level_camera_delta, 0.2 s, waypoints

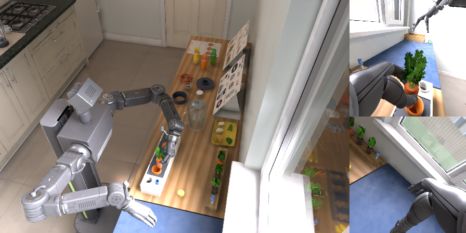R -138 1194 569, 0 100 0, 97 0 -24, 81, tips 13 -10 103, 18 89 104, 3 90 105, -11 90 102, -24 88 86. L -84 1286 941, -65 71 -26, -37 0 93, 28, tips 13 -19 104, 20 -60 105, 6 -59 105, -8 -35 47, -18 -35 43. Base. Camera 2306, 0 71 70, 100 0 0

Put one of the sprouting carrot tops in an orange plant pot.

R500500500500500500500 L480504493500511500485t501489497i499506499m500506498r500500500l500500500 B500500500
